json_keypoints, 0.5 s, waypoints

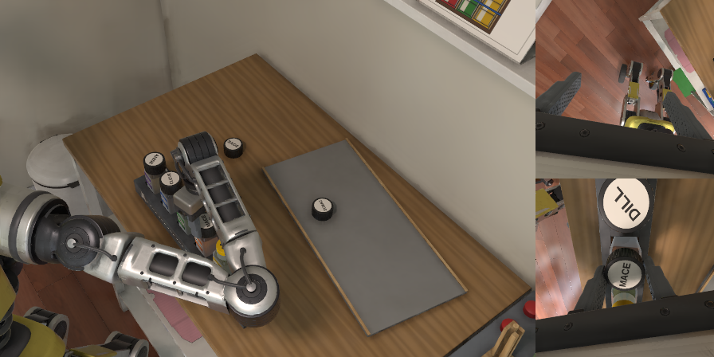R 260 -341 936, 0 0 -100, 93 -37 0, 47. L 348 249 1169, 0 0 -100, 0 -100 0, 110. Base. Camera -479 -719 1973, 64 21 -74, 31 -95 0
{"right": {"points": [259.9, -341.1, 1056.4, 228.2, -328.6, 936.4, 290.9, -353.6, 936.3]}, "left": {"points": [347.7, 248.8, 1288.7, 347.9, 183.9, 1168.7, 347.7, 313.9, 1168.8]}, "base": [0.0, 0.0, 0.000]}

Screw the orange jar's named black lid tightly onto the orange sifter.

{"right": {"points": [260.2, -340.6, 1056.2, 232.0, -325.0, 936.3, 287.7, -356.2, 936.2]}, "left": {"points": [347.8, 248.7, 1288.7, 348.0, 183.8, 1168.7, 347.8, 313.8, 1168.8]}}
